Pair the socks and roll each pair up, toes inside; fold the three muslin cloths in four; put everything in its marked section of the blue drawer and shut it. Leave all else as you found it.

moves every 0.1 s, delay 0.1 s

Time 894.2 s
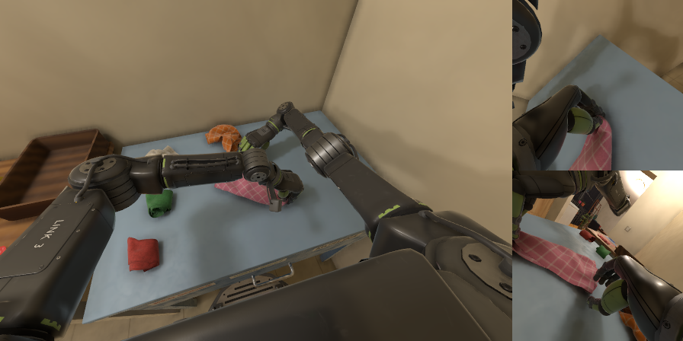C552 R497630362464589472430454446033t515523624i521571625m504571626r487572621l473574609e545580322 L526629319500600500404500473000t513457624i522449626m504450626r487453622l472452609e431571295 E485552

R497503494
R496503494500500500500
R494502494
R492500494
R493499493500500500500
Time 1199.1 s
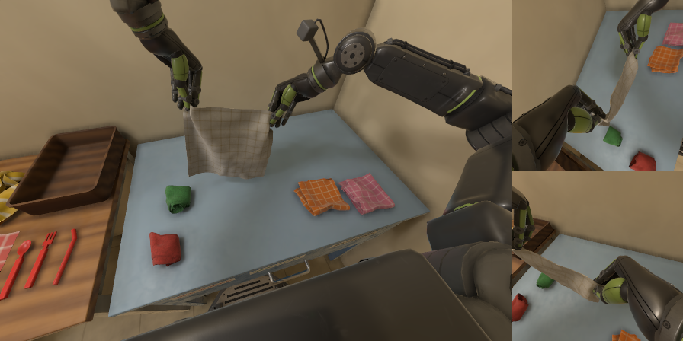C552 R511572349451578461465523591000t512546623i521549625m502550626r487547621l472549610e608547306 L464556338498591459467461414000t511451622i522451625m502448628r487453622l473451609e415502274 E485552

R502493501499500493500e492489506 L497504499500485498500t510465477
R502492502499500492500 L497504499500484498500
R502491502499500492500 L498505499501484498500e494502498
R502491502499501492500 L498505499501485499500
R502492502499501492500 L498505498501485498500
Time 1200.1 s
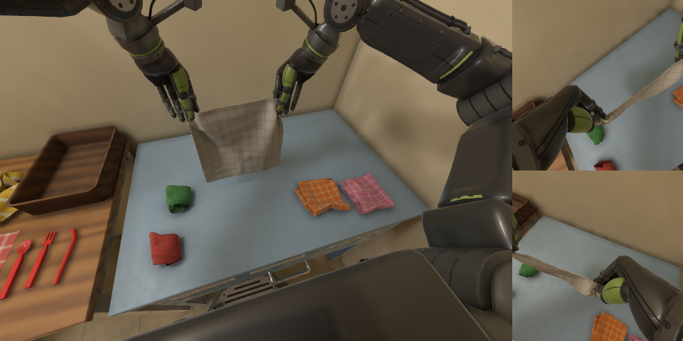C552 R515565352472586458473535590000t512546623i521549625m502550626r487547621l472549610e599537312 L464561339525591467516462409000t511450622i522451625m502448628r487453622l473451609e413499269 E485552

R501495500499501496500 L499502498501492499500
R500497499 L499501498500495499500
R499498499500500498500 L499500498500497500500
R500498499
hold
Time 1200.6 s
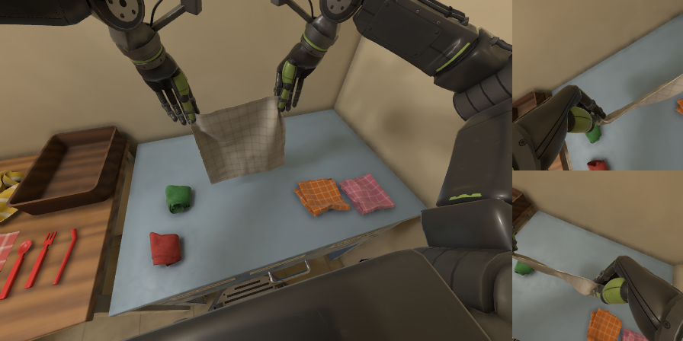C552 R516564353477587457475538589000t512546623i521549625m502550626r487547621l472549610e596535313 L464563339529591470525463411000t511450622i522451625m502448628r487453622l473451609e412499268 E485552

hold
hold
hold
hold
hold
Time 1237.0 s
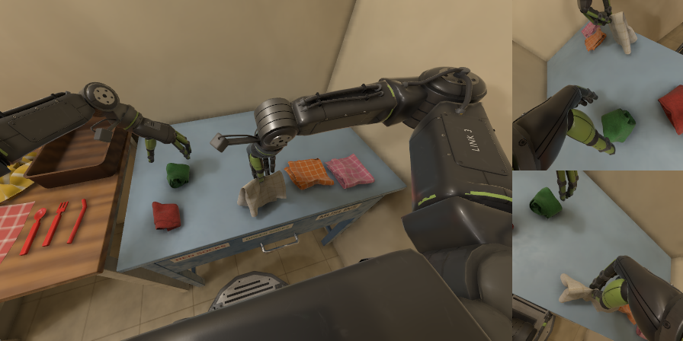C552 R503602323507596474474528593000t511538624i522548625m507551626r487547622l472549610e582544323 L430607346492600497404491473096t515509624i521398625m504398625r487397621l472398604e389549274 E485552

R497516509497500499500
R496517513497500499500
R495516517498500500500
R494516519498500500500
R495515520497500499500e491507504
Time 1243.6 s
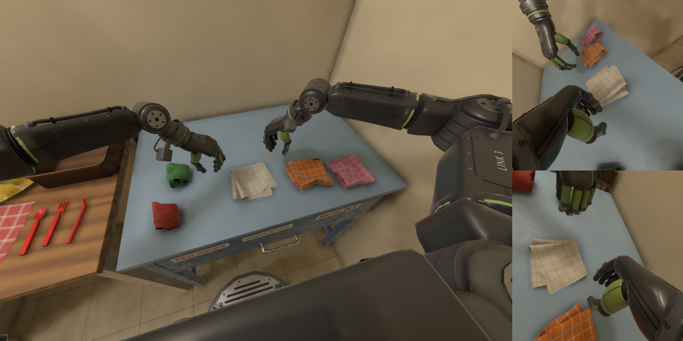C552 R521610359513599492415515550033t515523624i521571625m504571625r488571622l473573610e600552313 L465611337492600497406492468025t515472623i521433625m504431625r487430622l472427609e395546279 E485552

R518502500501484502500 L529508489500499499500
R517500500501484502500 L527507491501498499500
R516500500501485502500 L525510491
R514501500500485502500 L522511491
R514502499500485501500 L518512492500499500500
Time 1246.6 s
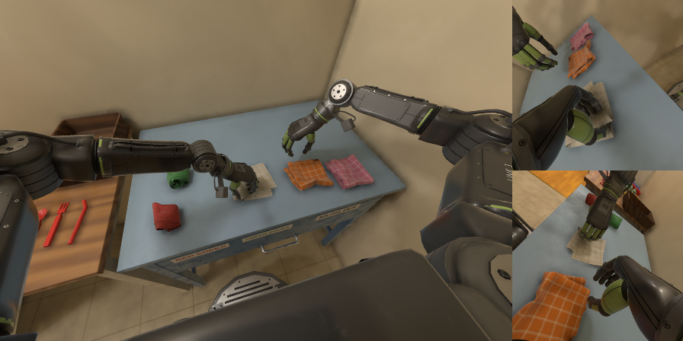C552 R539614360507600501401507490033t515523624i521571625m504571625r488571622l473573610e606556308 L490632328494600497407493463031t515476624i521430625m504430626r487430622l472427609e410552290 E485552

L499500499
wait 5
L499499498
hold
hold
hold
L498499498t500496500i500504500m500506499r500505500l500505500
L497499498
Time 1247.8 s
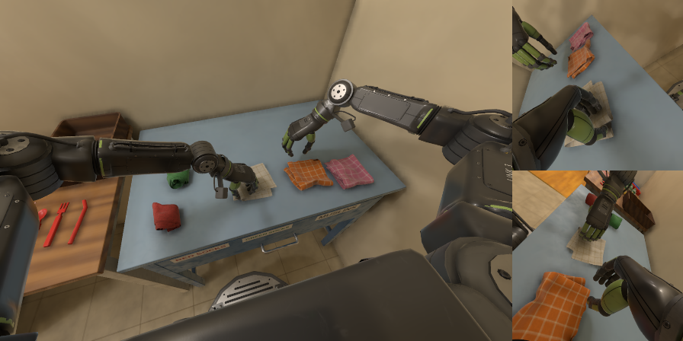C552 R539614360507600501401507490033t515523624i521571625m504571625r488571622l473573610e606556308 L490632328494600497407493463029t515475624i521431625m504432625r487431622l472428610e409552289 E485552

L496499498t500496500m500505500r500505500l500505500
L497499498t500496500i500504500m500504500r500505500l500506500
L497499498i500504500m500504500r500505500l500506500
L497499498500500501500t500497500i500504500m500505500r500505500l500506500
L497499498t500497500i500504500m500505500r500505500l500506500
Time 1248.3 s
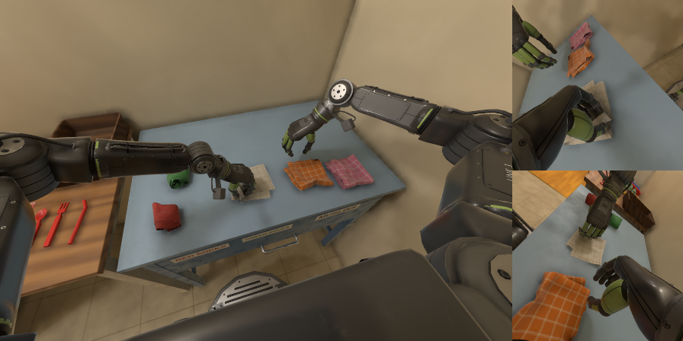C552 R539614360507600501401507490033t515523624i521571625m504571625r488571622l473573610e606556308 L489632328494600497407493463017t515470624i521437625m504439625r487438622l472437610e408552289 E485552

L497499498t500496500i500504500m500505500r500505500l500506500
Lt500496500i500504500m500505500r500505500l500506500
Lt500496500i500505500m500505500r500505500l501506500
Lt500496500i500505500m500505500r500505500l501506500
Lt500496500i500505500m500505500r500505500l500506499
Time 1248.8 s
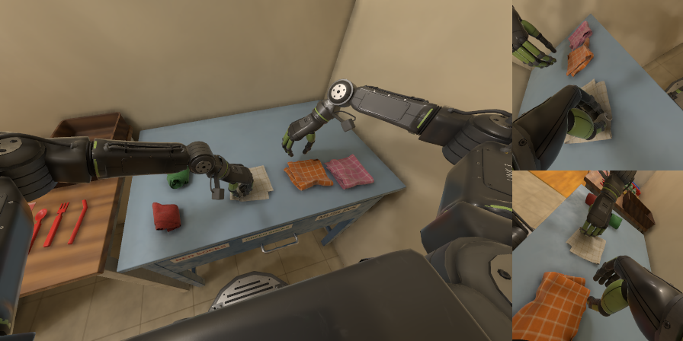C552 R539614360507600501401507490033t515523624i521571625m504571625r488571622l473573610e606556308 L488632327493600497407492463005t515465624i521443625m504446625r487446622l472446610e408551289 E485552

Lt500495500i500505500m500505500r500505500
Lt500495500i500505500m500505500r500505500
Lt500494499i500506499
Lt500493499i500507498
Lt502479493i499510496m500507496
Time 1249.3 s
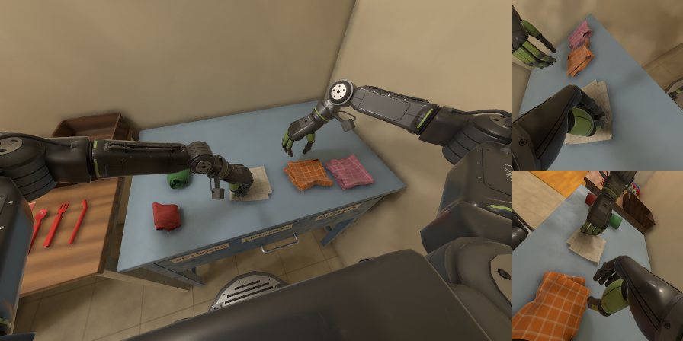C552 R539614360507600501401507490033t515523624i521571625m504571625r488571622l473573610e606556308 L488632328493600497407492463000t515464626i522449626m504450627r487453622l472451609e408551289 E485552

Lt504464483i498518492m501511494
Lt507453472i497525487m502516491
hold
Lm500515491
Li498527486
hold
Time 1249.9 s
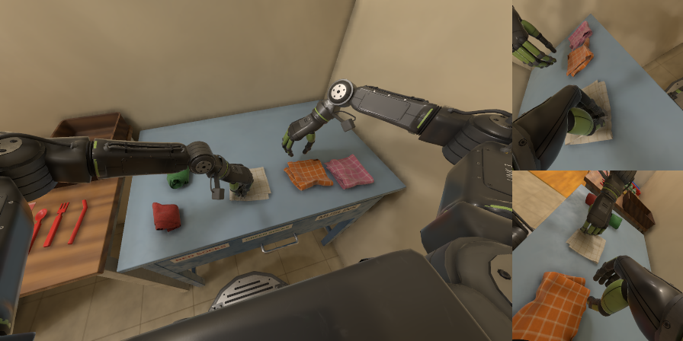C552 R539614360507600501401507490033t515523624i521571625m504571625r488571622l473573610e606556308 L488632327493600497407492463000t514462625i521448626m504451627r487453622l472451609e408551289 E485552

Lt507454472
L499498499500501499500
hold
L498497498501501498500
L497495498502501496500
L496494497502502495500
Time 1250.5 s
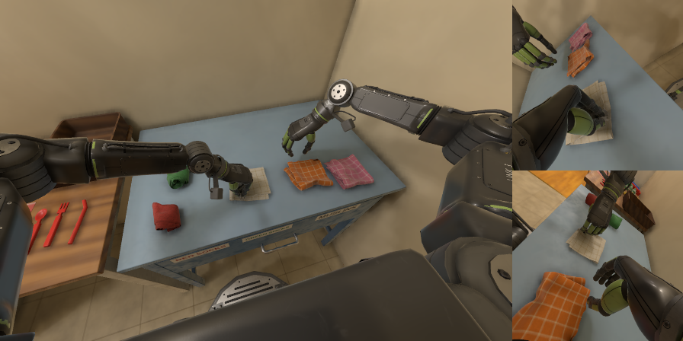C552 R539614360507600501401507490033t515523624i521571625m504571625r488571622l473573610e606556308 L488631327495600498407494464000t515462625i521448626m504451626r487453622l472451609e407552288 E485552

L496495497501503495500
L495495496501504494500
L494495496502505494500
L494497496502505493500
L494498496502504493500
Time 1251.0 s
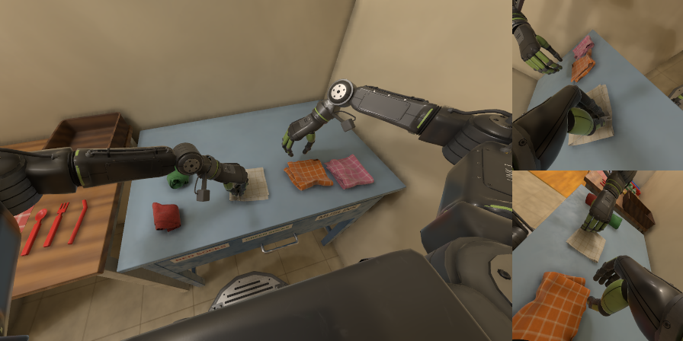C552 R539614360507600501401507490033t515523624i521571625m504571625r488571622l473573610e606556308 L486629326505600501405505470000t515461625i521448626m504451626r487453622l472451609e400556283 E485552

L494500496502504494500
L494501496502504495500
L495501497501503496500
L497501498500502497500
L498501498500501498500
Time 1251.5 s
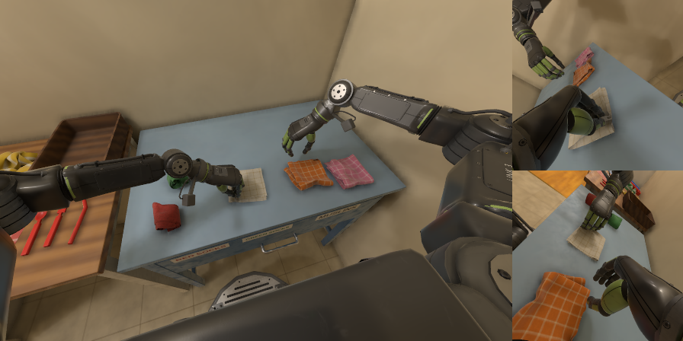C552 R539614360507600501401507490033t515523624i521571625m504571625r488571622l473573610e606556308 L483629325516599504404516477000t515461625i521447626m504451626r487453622l472451609e394564277 E485552

L499501499501501499500
hold
hold
hold
L499498498t506459477i498524489m501511493r500498500l500498501
L498497498t503479490i499509495m500499497r500492500l499491502
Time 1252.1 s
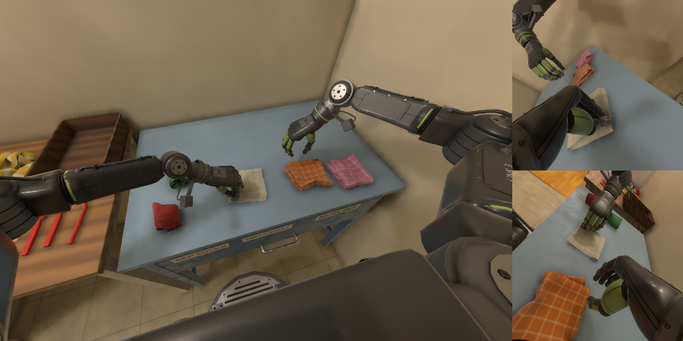C552 R539614360507600501401507490033t515523624i521571625m504571625r488571622l473573610e606556308 L483630325517598504404517479000t515461625i521447626m504452626r487453622l472451609e394565277 E485552

Lt501504498i500490499m500487500r499483500l499484501
L499497499t500514500i500484500m500484500r500481500l500482500
Lt500517500i501483499m500484499l501489499
Lt500513501i500490500r501492500l501493499
L499499498t500504500i500497500m500496500l501496499
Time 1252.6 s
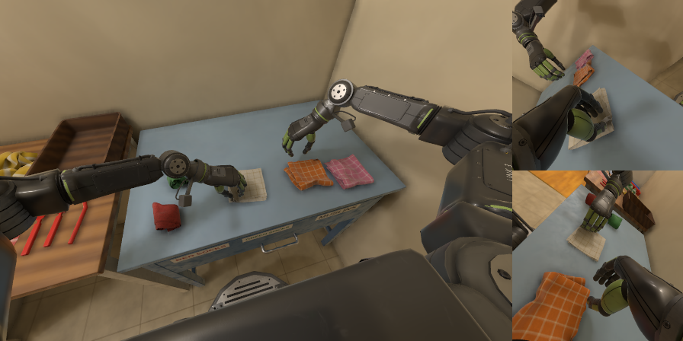C552 R539614360507600501401507490033t515523624i521571625m504571625r488571622l473573610e606556308 L483629325517598504404517479022t515471624i521434626m504435626r487434622l471432610e394565277 E485552

hold
Li500501500
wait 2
L499498499
L499496499500500501500e501494503
L498493499499499502500e501489504
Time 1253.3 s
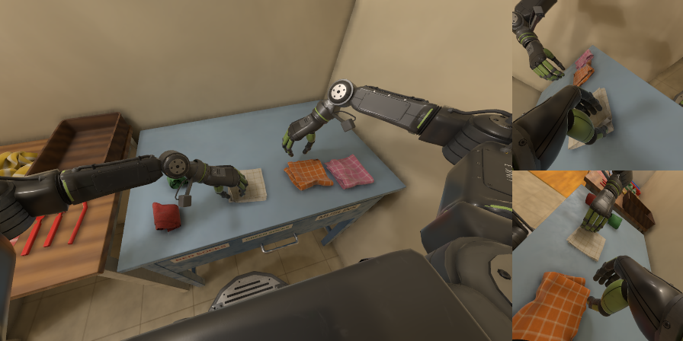C552 R539614360507600501401507490033t515523624i521571625m504571625r488571622l473573610e606556308 L482629325517598504404517479030t515476624i521431625m504431625r488430622l472428609e394564277 E485552

L498490499499499502500
L496487500499499503500
L494486501499499504500
L493484502499499504500
L492484502499499504500
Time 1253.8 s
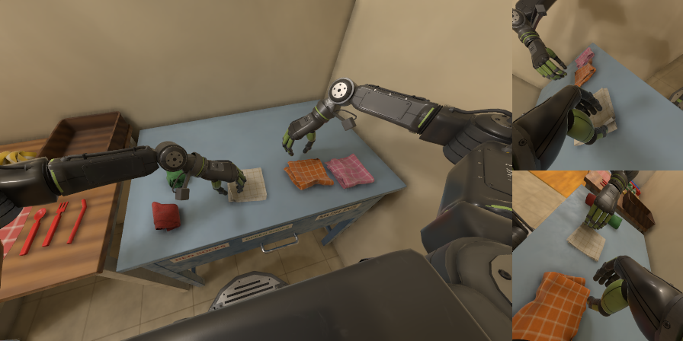C552 R539613360507600501401507490033t515523624i521571625m504571625r488571622l473573610e606556308 L480622326511599502403511477030t515476624i521431625m504431625r488430622l472428609e393556278 E485552

L491485502499499504500
L491486502499499504500
L493489501500499503500
L494491501
L495494500500500501500
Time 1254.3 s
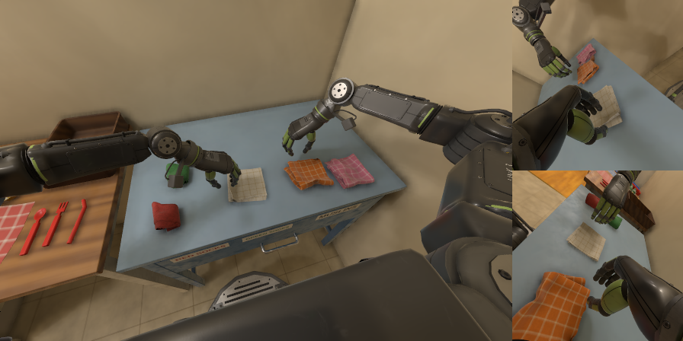C552 R539613360507600501401507490033t515523624i521571625m504571625r488571622l473573610e606556308 L476616327505600501403505475030t515476624i521431625m504431625r488430622l472428609e393551278 E485552

L496496500
L498497500500500501500
hold
L500499499
hold
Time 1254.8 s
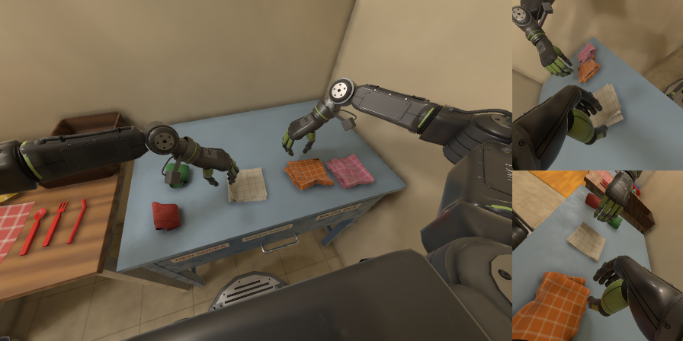C552 R539613360507600501401507490033t515523624i521571625m504571625r488571622l473573610e606556308 L475614327503600501403503475030t515476624i521431625m504431625r488430622l472428609e393550277 E485552

Rt500494500i500506500m500506500r500506500l500506500 Lt500506500i500494500m500494500r500494500l500494500
R499499498500499500500t500489500i500512500m500511500r500512500l500512500 L497499499t500518500i500482500m500482500r500486500l500483500
R499499498500498500500m500510500 L495498500t500529500i500471500m500473500r500476501l499474496
R499500497500497499500r500506500 L492497502t500528499i500473499m500474501r500474501l499475493
R499501496500497499500t500497500 L488497503t500520498m500479499r500478499l500484494e498498498
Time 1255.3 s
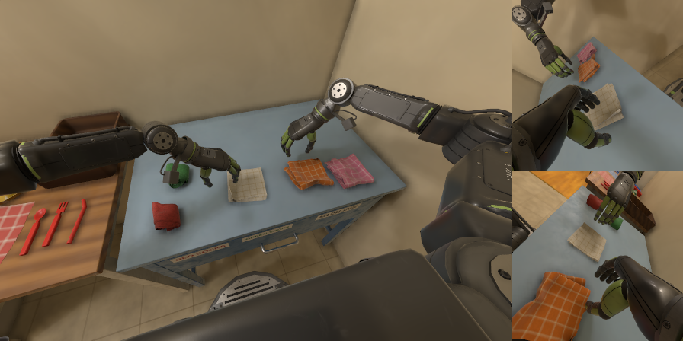C552 R539613359507600501401507488053t515513624i521581625m504581625r488582622l473585610e606556308 L474614328503600501403503475074t515497625i521407626m504409626r488411623l472407607e392550277 E485552

R499502495500496499500 L484496505499499501500t500510498i500492499r500487498
R498503494501494500500 L481495506i500496499r500494499
R498504493501493499500 L478495507500500502500
R498503492500492499500 L475493509500500502500
R498504492500492499500 L474493509i500499500
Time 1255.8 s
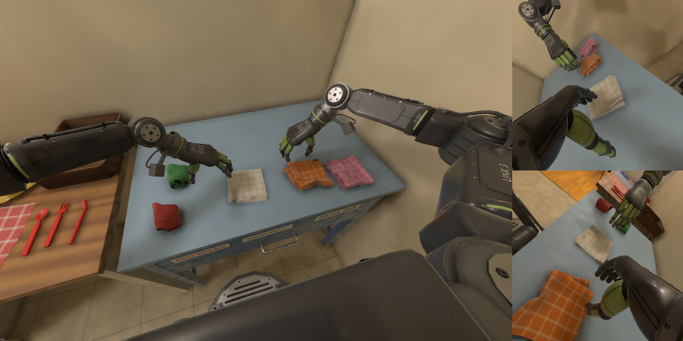C552 R539616357509600502403509478056t515511624i521582625m504582625r488583622l473585610e605557308 L464613332501600500403501474096t515512623i521395624m504394625r488393622l472397603e390550274 E485552

R498505492500492499500 L473494509499499502500
R498505492500491499500 L472495509
R498506492500491499500 L473496510
R498508492501492499500 L473498509500500501500
R498509492501492500500 L473500509e498501498
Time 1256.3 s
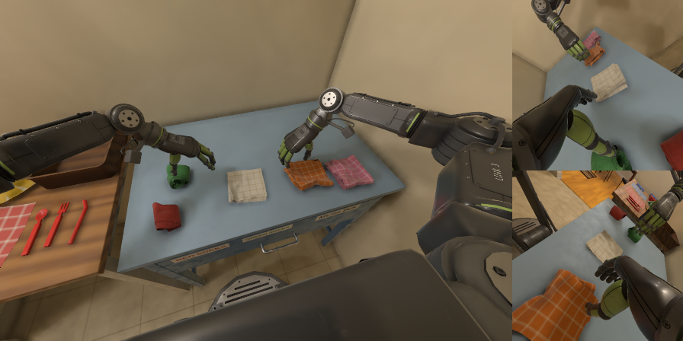C552 R538621353510599504408511461056t515511624i521582625m504582625r488583622l473585610e603559310 L448611338498600499404498473096t515512623i521394624m504393625r488393622l472397603e387552271 E485552

R498509492500492500500 L473502509e498502498
R498510493500492499500 L475503508e500505499
R497510493501492499500 L477504507500500499500e500506500
R498509494501493499500 L480504507
R499508495500495500500 L483504505501500499500
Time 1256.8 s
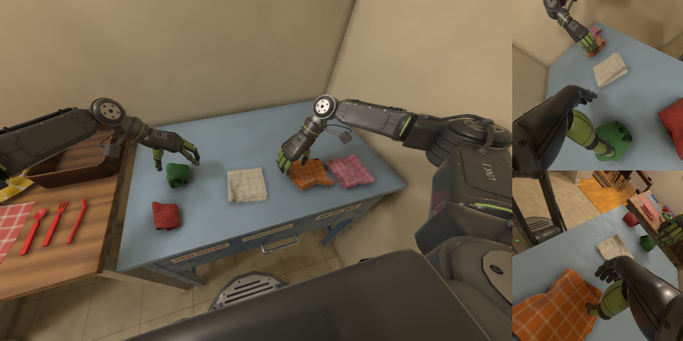C552 R537625350510599506415512449056t515511624i521582625m504582625r488583622l473585610e602560311 L436611342499600499404499473096t515512623i521394624m504393625r488393622l472397603e386552270 E485552

R499506496500497500500 L487503503501500499500
R499504497500498500500 L491502502
R499502498500498500500 L495501501
hold
R500499499
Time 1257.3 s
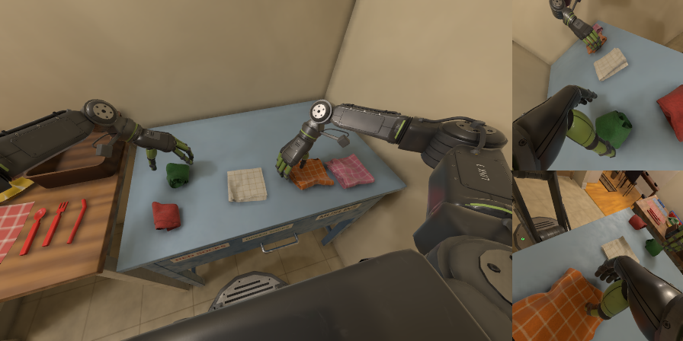C552 R536628349510599507418512445056t515511624i521582625m504582625r488583622l473585610e601562311 L430613344500600500404500473096t515512623i521394624m504393625r488393622l472397603e386554270 E485552

L500499499
R500499498
hold
R500499499
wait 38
R500501499
R500505499
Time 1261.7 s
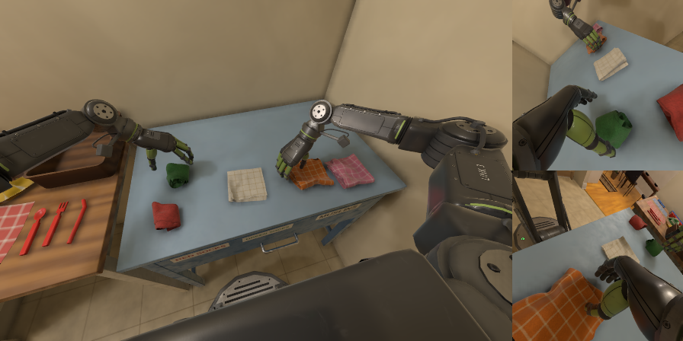C552 R537628349510599507418512445056t515511624i521582625m504582625r488583622l473585610e601562311 L430613344500600500404500473096t515512623i521394624m504393625r488393622l472397603e386554270 E485552

R500508499
R500509499
R500507499
R500504499
R500501499
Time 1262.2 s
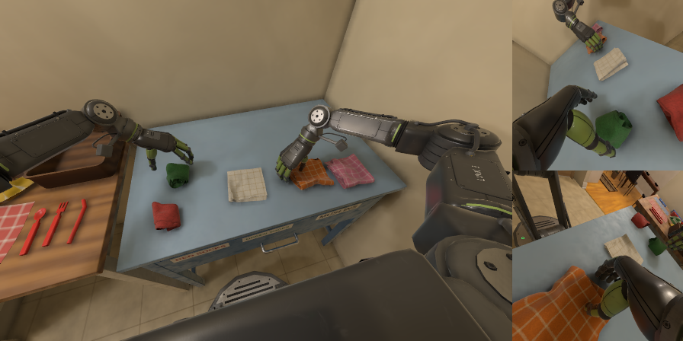C552 R537632349510599507418512445056t515511624i521582625m504582625r488583622l473585610e600564311 L430613344500600500404500473096t515512623i521394624m504393625r488393622l472397603e386554270 E485552

R500501499
hold
Rm500501500
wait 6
Rt500505500i500495500m500496500r500495500l500497500
Rm500495500
Rt500505500r500495500l499497500
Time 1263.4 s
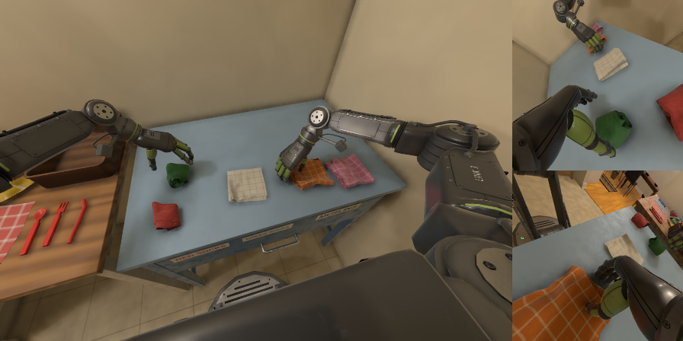C552 R536633349510599506418512445053t515513624i521581625m504580625r488580622l473583610e600564311 L430613344500600500404500473096t515512623i521394624m504393625r488393622l472397603e386554270 E485552

Rt500504500i500495500m500495500r500495500l499497499
Rt500504500i500495500m500495500r500495500
Rt500504500i500495500m500495500r500495500l500496500
Rt500504500i500495500m500495500r500495500l500494500
Rt500503500i500495500m500495500r500495500l500494500
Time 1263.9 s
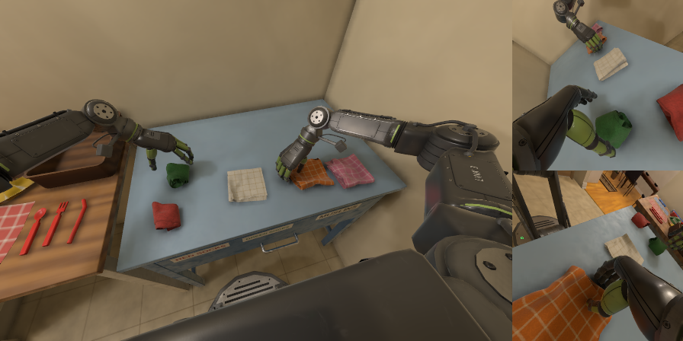C552 R536633349510599507418512445040t515519624i521575625m504572625r488573622l472578609e600564311 L430613344500600500404500473096t515512623i521394624m504393625r488393622l472397603e386554270 E485552

Rt500503500i500495500m500495500r500495500l500495500
Rt499504500i500495500m500495500r500494500l500495500
Ri500495500m500495500r500494500l500495500
Rt500504500i500495500m500495500r500494500l500495500
Rt500504500i500495500m500495500r500494500l500495500
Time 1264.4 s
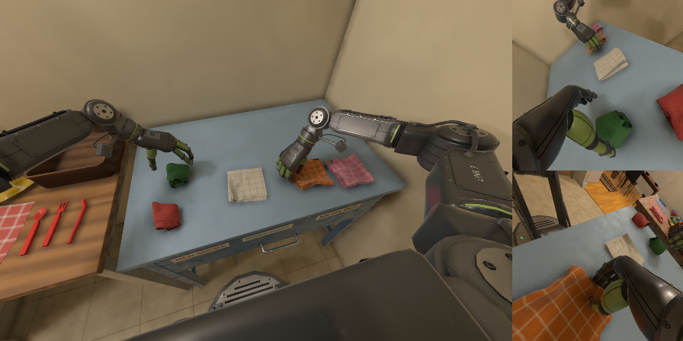C552 R537633349510599507418512445026t515525624i521568625m504564625r488563622l472569609e600564311 L430613344500600500404500473096t515512623i521394624m504393625r488393622l472397603e386554270 E485552

Rt500504500i500495500m500495500r500494500l500495500
R500500499t500504500i500495500m500495500r500494500l500495500
R500501499t500505500i500495500m500495500r500494500l500495500
Rt500505500i500494500m500495500r500494500l500495500
R501501500t500505500i500494500m500495500r500494500l500495500
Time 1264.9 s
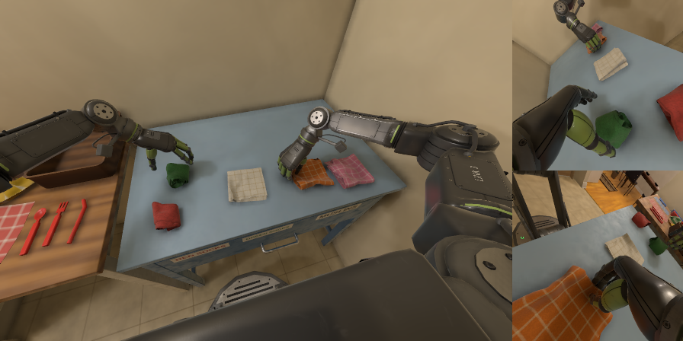C552 R537633349510599507418512445014t515530624i521561626m504557625r488555622l472562609e600564311 L430613344500600500404500473096t515512623i521394624m504393625r488393622l472397603e386554270 E485552

Rt500505500i500494500m500495500r500494499l500495500
Rt500505500i500494500m500495500r500495499l500495500
Rt500506500i500493500m500494500l500495500
R501502499t500506499i500493499m500494499l500495500
Rt500508499i500493498l501495500
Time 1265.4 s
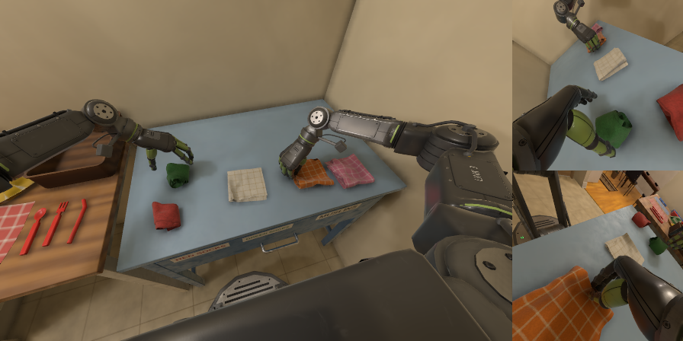C552 R537633349510599507417512445002t515535625i521553626m504551627r487547621l472554609e600564312 L430613344500600500404500473096t515512623i521394624m504393625r488393622l472397603e386554270 E485552

R501501499t500512497i499494498m500496498l501496500
Rt502528488i498485493m501491495
Rt505542477i497477488m501486492
Rt506545473i499474486m502485491
Ri500474487
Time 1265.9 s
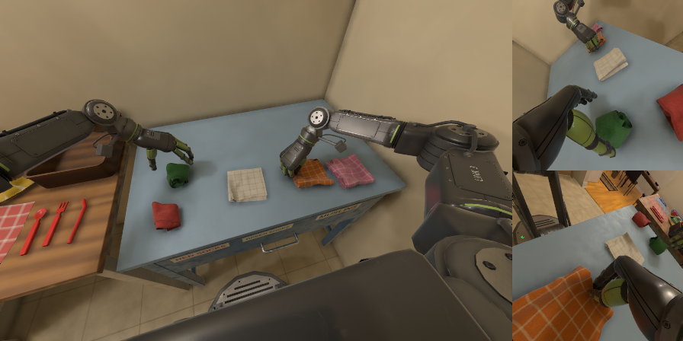C552 R537633349510599507418512445000t516538625i520551626m505550626r488547621l473549609e600564311 L430613344500600500404500473096t515512623i521394624m504393625r488393622l472397603e386554270 E485552

R500501498
hold
Rm503486492
R500502499t506544474i497474486m503486492
hold
hold
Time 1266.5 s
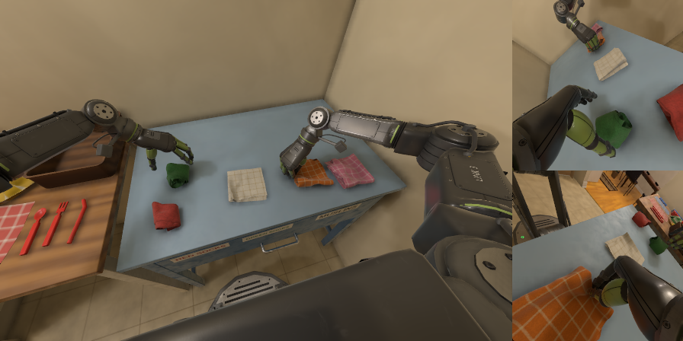C552 R537633349510599507418512445000t515539624i522551626m503549626r488547621l473549609e600564311 L430613344500600500404500473096t515512623i521394624m504393625r488393622l472397603e386554270 E485552

Rt506544474
R500501498
hold
hold
hold
hold
hold
hold
hold
hold
R500502498
hold
hold
R500501498
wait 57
R500499499
hold
R500497499500501500500
R500494498
R501490499499501501500
R501488500499502501500
R501487500500503501500
